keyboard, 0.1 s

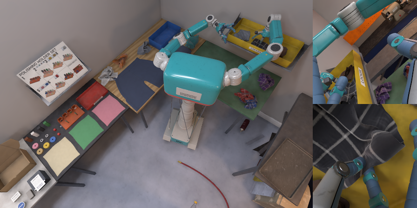R 809 1138 1140, 2 100 -1, 65 -1 76, 0, tips 0 -8 125, 75 0 122, 0 6 127, -83 0 119. L 503 1007 1106, 61 1 -79, -79 0 -61, 79, tips 0 46 124, 90 0 114, 0 -46 123, -95 0 110. Base. Camera 2350, -7 89 45, 100 8 0

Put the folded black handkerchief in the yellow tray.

R> d5 f3 w5
